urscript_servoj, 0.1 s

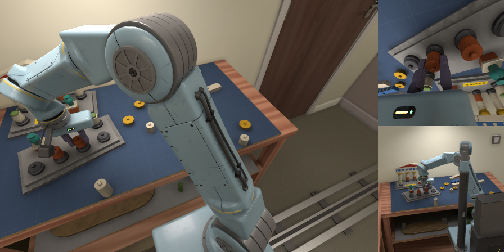R joints -26 27 23 93 -32 74 32, 437 345 72, 0 0 -100, 0 100 0, 27. Torso joints 380. Base. Camera 12 154 505, 61 -25 -75, -39 -92 0
servoj([-0.4614, 0.4654, 0.3974, 1.6200, -0.5547, 1.2904, 0.5529])
rq_move(159)
set_torso([0.380])
set_base([0.000, 0.000, 0.0000])

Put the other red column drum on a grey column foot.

servoj([-0.4608, 0.4650, 0.3971, 1.6202, -0.5523, 1.2918, 0.5507])
rq_move(201)
